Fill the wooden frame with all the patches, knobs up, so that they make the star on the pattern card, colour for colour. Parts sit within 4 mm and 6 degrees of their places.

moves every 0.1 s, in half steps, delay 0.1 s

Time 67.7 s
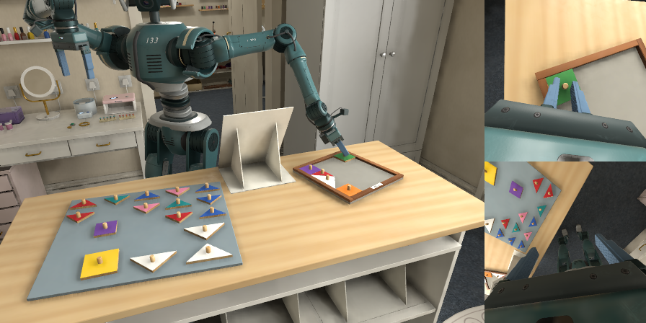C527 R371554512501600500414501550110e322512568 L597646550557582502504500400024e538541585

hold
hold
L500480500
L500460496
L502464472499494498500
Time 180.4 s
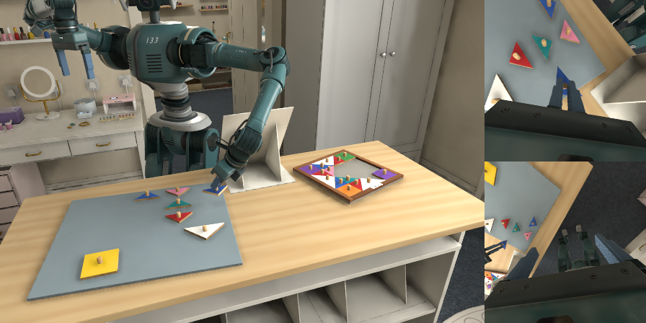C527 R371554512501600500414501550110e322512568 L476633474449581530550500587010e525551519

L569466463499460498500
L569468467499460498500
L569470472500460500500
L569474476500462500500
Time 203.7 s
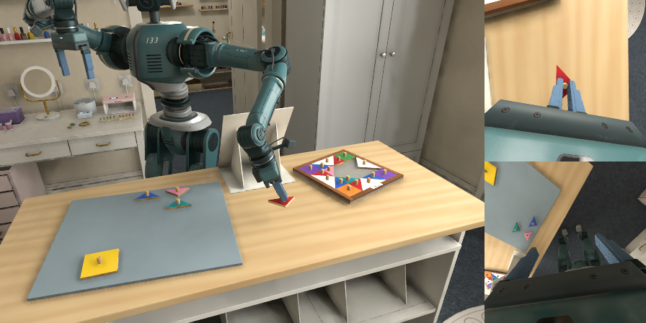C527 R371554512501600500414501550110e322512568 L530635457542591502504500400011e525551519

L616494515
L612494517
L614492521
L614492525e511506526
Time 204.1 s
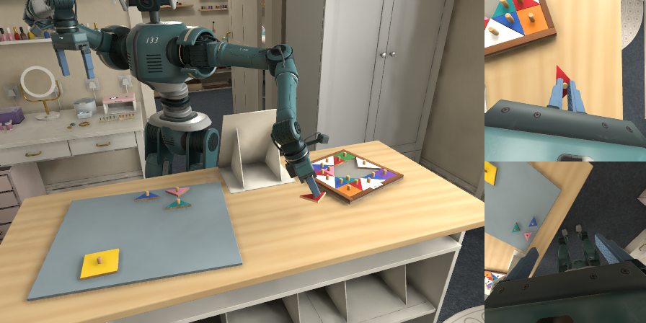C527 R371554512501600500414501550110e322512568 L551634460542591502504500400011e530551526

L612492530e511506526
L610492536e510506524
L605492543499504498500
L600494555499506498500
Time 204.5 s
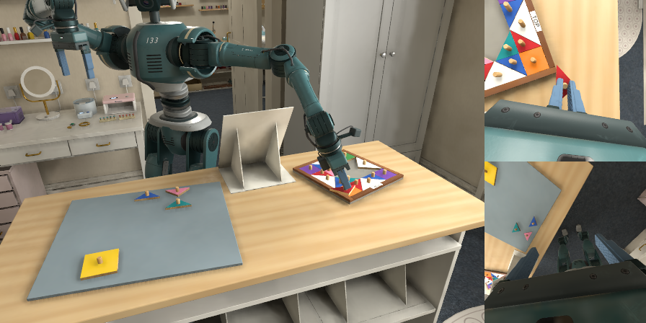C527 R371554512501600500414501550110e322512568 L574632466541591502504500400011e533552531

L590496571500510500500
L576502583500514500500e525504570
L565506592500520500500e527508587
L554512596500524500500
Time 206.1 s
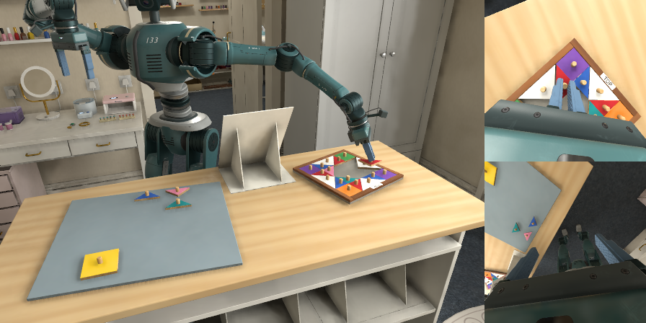C527 R371554512501600500414501550110e322512568 L611638519538591485465499406011e540556574

L500536500
L500528500
L507516501
L512510501
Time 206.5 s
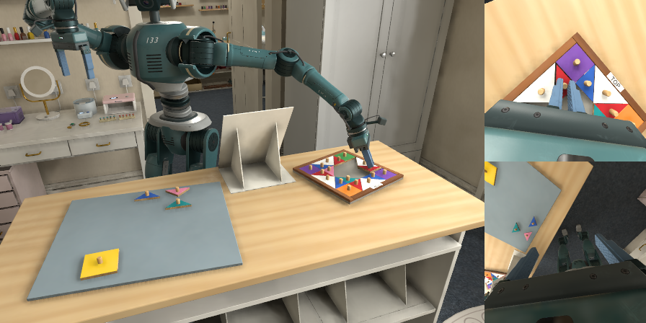C527 R371554512501600500414501550110e322512568 L611645519538591485465499406011e539560572

hold
L503504501500502500513
L500502500
L500500500500500500500
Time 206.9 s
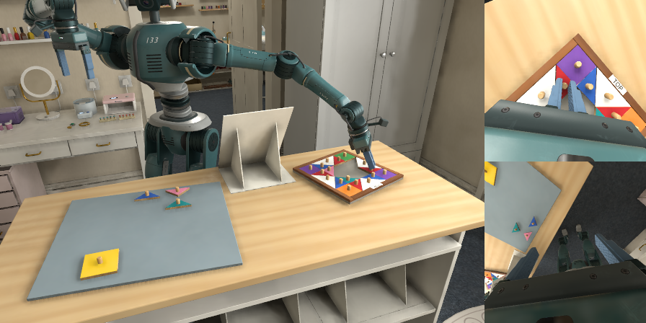C527 R371554512501600500414501550110e322512568 L612646520538591484464499407018e539562570

L500500500
hold
hold
L500478500
L496460497
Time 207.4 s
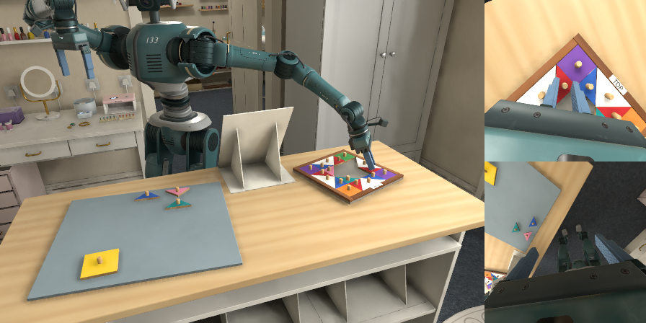C527 R371554512501600500414501550110e322512568 L612646520538591485464499407024e539562570

L478464480504502507500
L457478459505502515500e504484482
L433484435508504521500e504488469
L422484430510504524500
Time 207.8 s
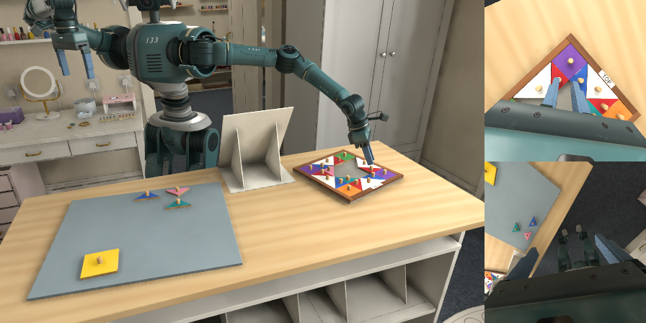C527 R371554512501600500414501550110e322512568 L610640517535593486463500407024e540557570

L413482426510504524500
L411484427510504524500
L410486429510504524500e498496452
L408486430509504522500
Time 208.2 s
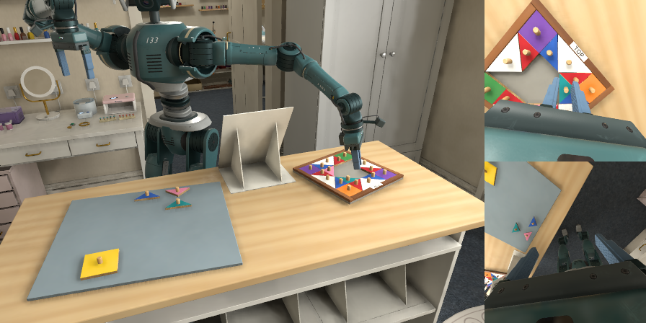C527 R371554512501600500414501550110e322512568 L591636501517598492460500408024e540554561

L406486434510504520500
L401486438509504518500
L398488442507504519500
L398490449506504517500e493502463
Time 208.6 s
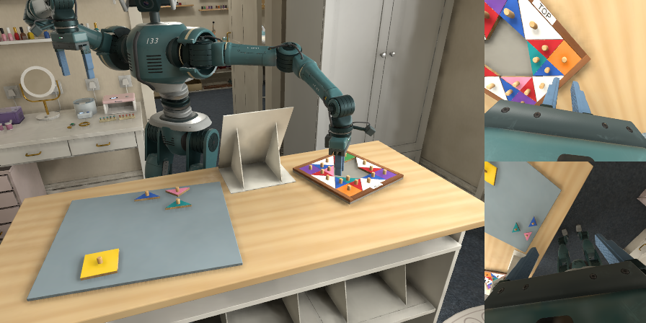C527 R371554512501600500414501550110e322512568 L571632487503600499458500409024e539552552

L396490454506504512500e493500472
L391490457505502509500e494500474
L391494463504502507500
L389494467502502508500
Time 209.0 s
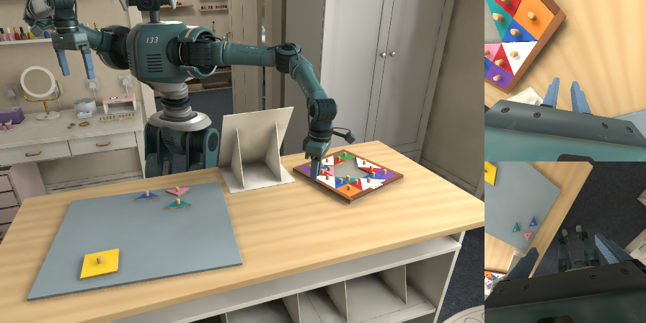C527 R371554512500600500414501550110e322512568 L549630477494600503455500411024e538552545

L388494474
L388496479
L385496482501502502500
L387498486
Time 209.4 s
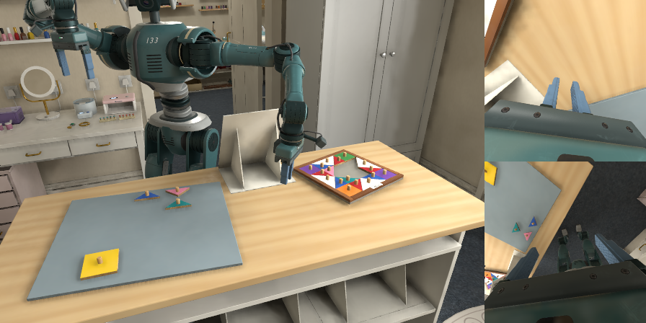C527 R371554512501600500414501550110e322512568 L526629471491599505454500411024e536551540

L389500489500502500500
L386500493497502499500
L386500497496502497500
L387502499497502495500
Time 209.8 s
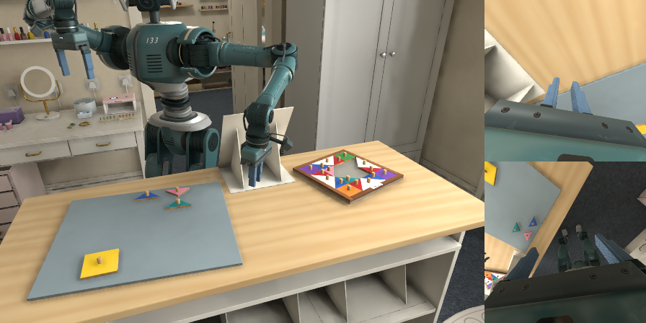C527 R371554512500600500414501550110e322512568 L505629469491599505453500412024e533550533

L386504502497502495500
L390506504496502493500
L390508509496502493500
L389510512495502491500e450498433
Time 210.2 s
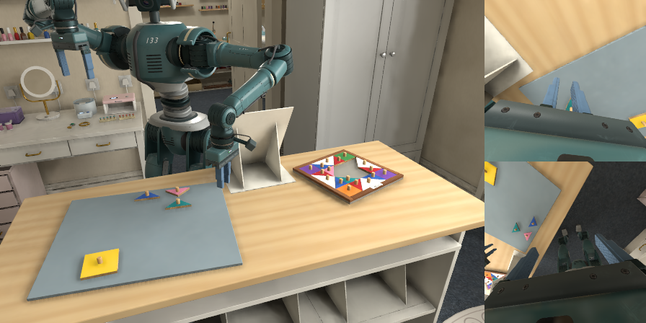C527 R371554512500600500414501550110e322512568 L479629469497600502452500412024e527550522

L389512516493504490500e442494431
L392512517493504490500e433494431
L393514523492504488500
L396516526494506488500
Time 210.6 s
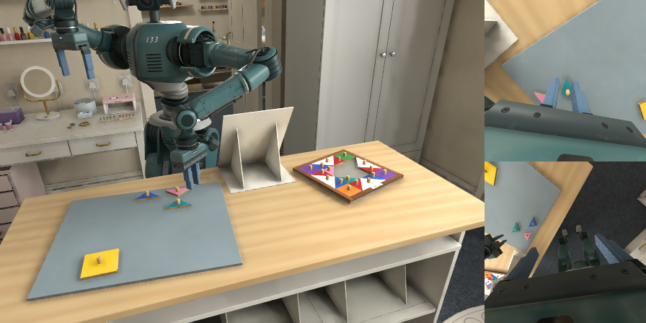C527 R371554512500600500414501550110e322512568 L456632472504600498450500413024e515550508

L397518532493506486500
L397522537490506485500e391506441
L399524540489508483500
L407524538489508483500
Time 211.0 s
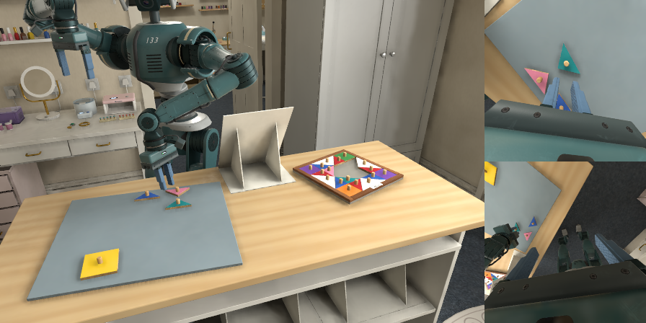C527 R371554512500600500414501550110e322512568 L435635479514599491447500415024e495551495

L426520536491506487500
L447516529493504490500
L472508516
L489504505
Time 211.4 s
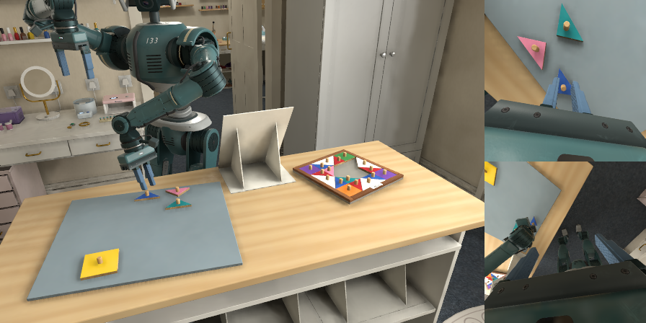C527 R371554512501600500414501550110e322512568 L419640486524596484443500418024e473555489

hold
L500500500
L500502500
L500512500
L502526499
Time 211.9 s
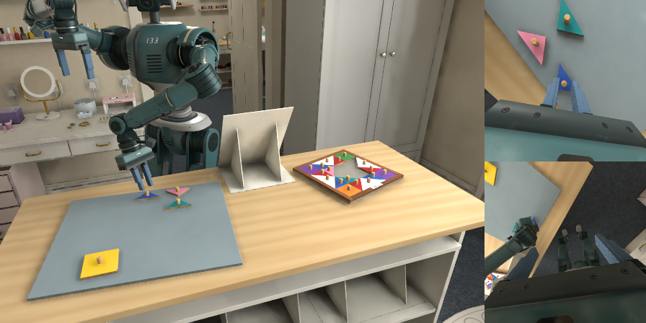C527 R371554512501600500414501550110e322512568 L418640486525595483443500418024e472556489

L502528499
L500522500500500500476
L500510500
hold
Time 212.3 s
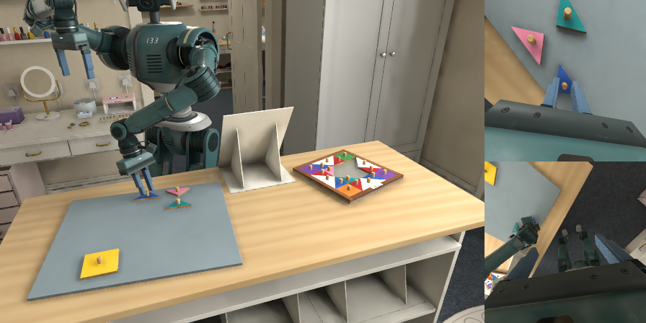C527 R371554512501600500414501550110e322512568 L418645486525595483443500418019e471558489

L500498500
L500494500
L500470500
L500450500e508468498
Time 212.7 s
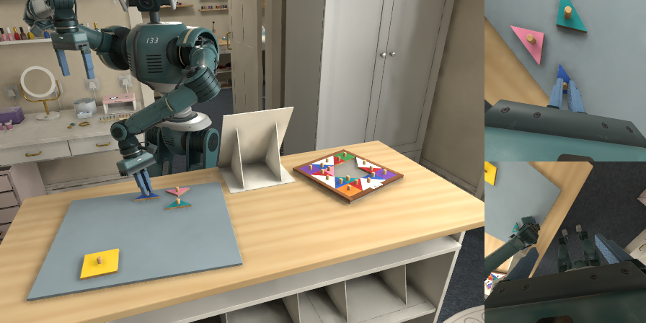C527 R371554512501600500414501550110e322512568 L418645486525595483443500418011e471558489

L499460498
hold
L500500500
hold
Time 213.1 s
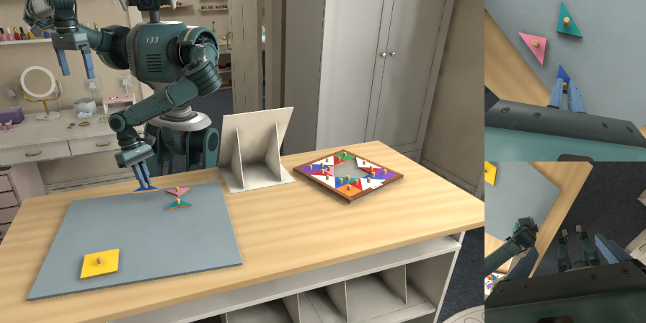C527 R371554512501600500414501550110e322512568 L418638486524595483443500418011e472554488

L504500498
L527498486500492500500
L557496471500482500500
L585494459500474500500
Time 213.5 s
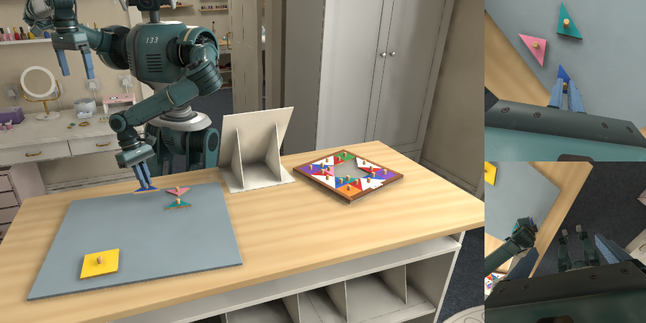C527 R371554512501600500414501550110e322512568 L420638485525595483444500417011e474554489

L600492454500468500500
L610492455499466498500
L611492459499466498500e584490533
L614494464499468498500e583488539
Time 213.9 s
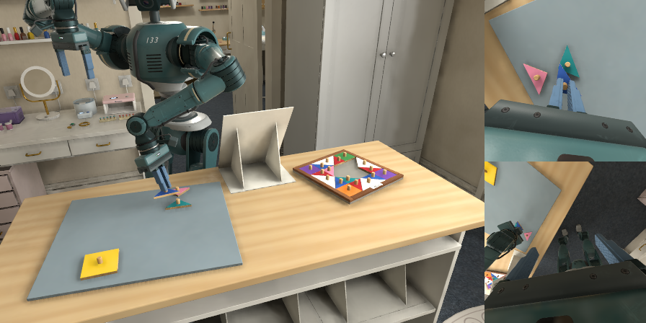C527 R371554512501600500414501550110e322512568 L437637477527596489460500408011e491552493

L614494469500468500500e577488541
L617494474500468500500
L616492477499470498500
L618492480499470498500
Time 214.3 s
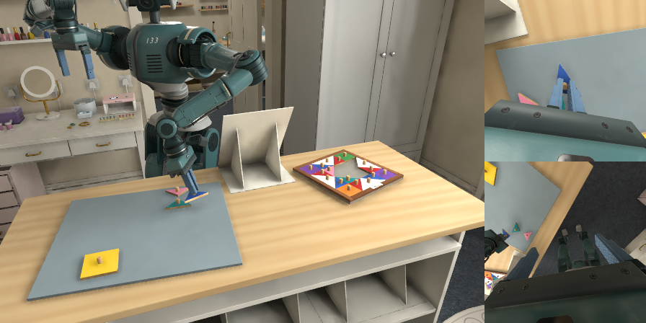C527 R371554512501600500414501550110e322512568 L463635470529596496486500401011e508550502

L618492485499470498500
L618494489500472500500
L620494493500472500500
L621492495499472498500
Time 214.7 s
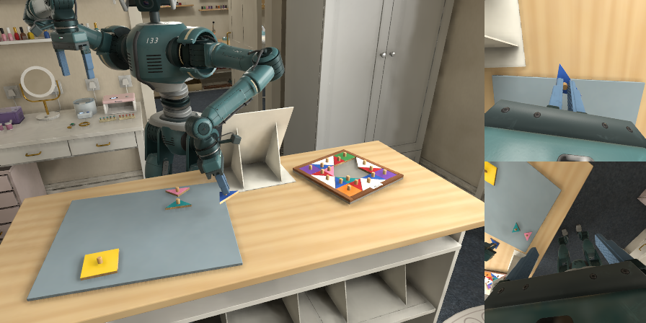C527 R371554512501600500414501550110e322512568 L488634467529596502507500400011e520550513

L618492498499474498500
L617494501499476498500
L621494503500476500500
L620492506500478500500
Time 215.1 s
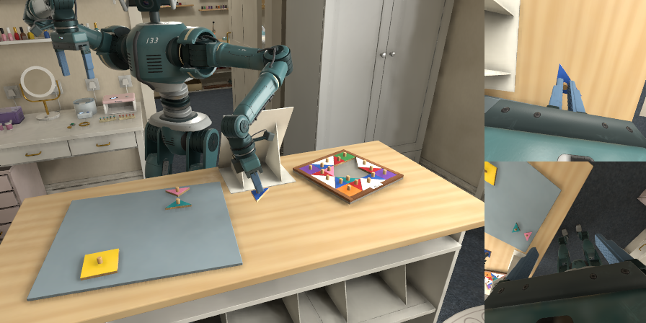C527 R371554512501600500414501550110e322512568 L512632466528596508526500403011e528551524

L617492510499480498500
L617492514499482498500
L617494519499482498500e513504529
L614494525500484500500e510506529
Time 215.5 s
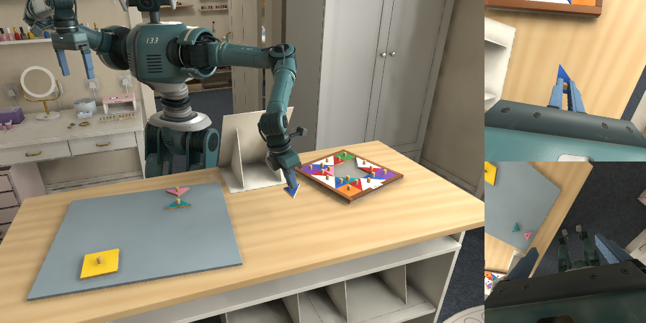C527 R371554512501600500414501550110e322512568 L534631468527596511539500408011e532550531

L616494533500486500500e512504528
L609496543499488498500e512504528
L605500552501490497500e511504535
L598502564
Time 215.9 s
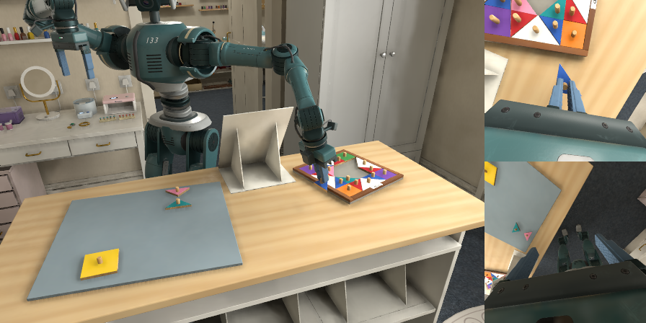C527 R371554512501600500414501550110e322512568 L561630475525596515550500413011e535552536

L591504577500496500500
L581506589
L571508594e516504571
L561512601e515504573
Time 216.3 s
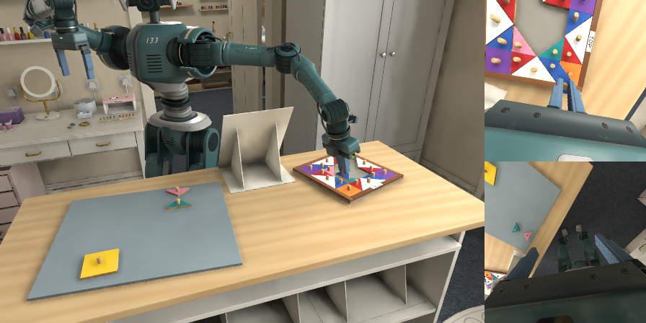C527 R371554512501600500414501550110e322512568 L580631490524596515553500415011e538552546

L553514603e510502573
L548514608e506500578
L543516611e504502574
L539516612e500502574
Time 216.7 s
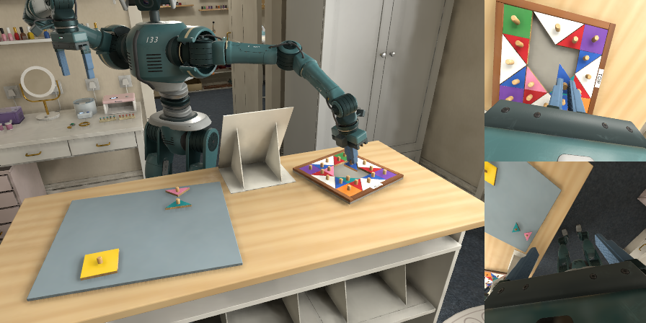C527 R371554512501600500414501550110e322512568 L591634511524596515553500415011e540552562

L537514607e496502567
L528514591e497502551
L519510564e496502536
L510504533e499502516
